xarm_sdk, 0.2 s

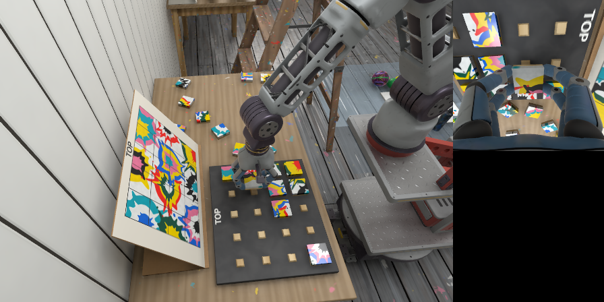R 786 131 73, 0 0 -100, 100 -1 0, 45, tips 18 -31 146, 18 30 146, -18 30 146, -18 -31 147. Camera 896 555 746, -5 -62 -78, -100 9 -1
arm.set_servo_cartesian([785.6, 131.3, 73.3, 179.8, 0.2, 89.3])
arm.set_gripper_position(303)
arm.move_thumb(18.4, -30.9, 146.2)
arm.move_index(18.4, 30.0, 146.4)
arm.move_middle(-18.4, 30.2, 146.3)
arm.move_ring(-18.4, -30.8, 146.6)

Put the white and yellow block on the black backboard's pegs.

arm.set_servo_cartesian([812.6, 194.1, 72.6, 179.6, -0.2, 89.7])
arm.set_gripper_position(204)
arm.move_thumb(18.4, -22.2, 144.0)
arm.move_index(18.4, 16.4, 142.9)
arm.move_middle(-18.4, 16.9, 143.1)
arm.move_ring(-18.4, -17.3, 143.3)
